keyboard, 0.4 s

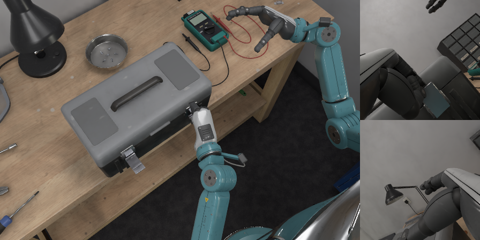R 170 685 600, -84 -2 -54, -53 -13 84, 96, tips 15 -12 123, 21 106 124, 4 106 125. L 47 859 460, -23 63 74, 19 78 -60, 0, tips 21 -44 80, 18 -47 124, 6 -44 75. Camera 1010, 0 89 45, 100 0 0

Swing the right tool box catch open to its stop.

L> d16 f21 s21 index -1 -1 -1
